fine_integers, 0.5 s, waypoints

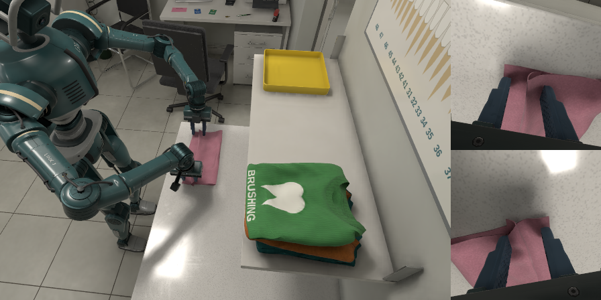R 486 -163 935, 0 21 -98, -100 2 1, 36. L 489 75 934, -1 -19 -98, 100 -2 -1, 36. Base. Camera 663 -710 1813, -5 62 -78, 100 7 0
48606,-16297,93454,-20885,21359,2324,3599,48862,7482,93366,21460,20976,-2164,3586,0,0,0

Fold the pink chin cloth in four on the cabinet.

48295,-16346,93542,-20884,21356,2328,3599,48593,7558,93469,21469,20968,-2162,3586,6,-13,0
